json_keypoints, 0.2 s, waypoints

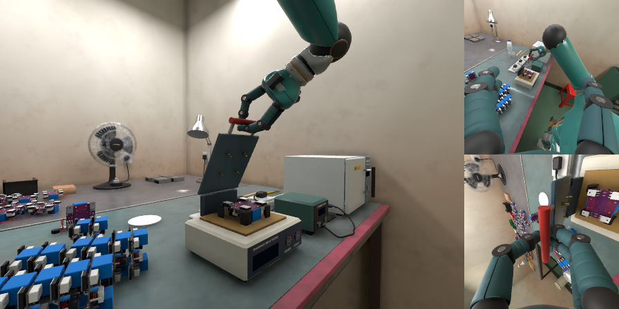R 504 -451 1083, 77 19 -61, -62 0 -79, 0, tips 0 -6 143, 12 7 145, -12 11 146. L 296 30 1346, 24 -93 -29, -94 -29 15, 126, tips 0 75 145, 12 -74 147, -12 -74 147. Camera 165 -65 1024, 70 -72 -3, -72 -70 0
{"right": {"points": [411.9, -474.0, 1156.3, 510.6, -450.8, 1091.3, 498.2, -450.7, 1075.6], "thumb": [0.0, -6.2, 142.8], "index": [11.5, 6.9, 145.3], "middle": [-11.5, 11.2, 146.3]}, "left": {"points": [266.7, 140.8, 1381.0, 226.6, 8.2, 1357.2, 364.5, 51.1, 1335.0], "thumb": [0.0, 75.2, 145.4], "index": [11.5, -74.1, 146.5], "middle": [-11.5, -74.1, 146.5]}}

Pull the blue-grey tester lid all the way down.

{"right": {"points": [371.2, -477.5, 1133.6, 470.2, -453.6, 1069.4, 458.0, -453.6, 1053.6], "thumb": [0.0, -8.5, 144.1], "index": [11.5, 7.2, 145.6], "middle": [-11.5, 8.3, 145.4]}, "left": {"points": [265.4, 140.4, 1381.3, 225.4, 7.9, 1357.4, 363.3, 50.7, 1335.4]}}
